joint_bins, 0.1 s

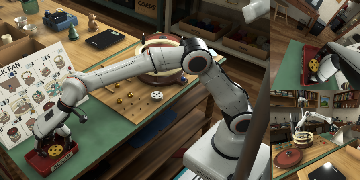R joints -48 30 79 7 43 -41, 502 588 27, 1 0 -100, 39 92 0, 42, tips 21 23 177, 21 110 178, 9 62 103, -14 58 90, -31 56 80. Torso joints 305. Base. Camera -240 860 883, 56 -54 -62, -71 -70 -3

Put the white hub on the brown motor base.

128 127 126 126 132 128 78 128 128 128 128 128 128 128 128 128 128 128 129 128 128 128 128 128 128 128
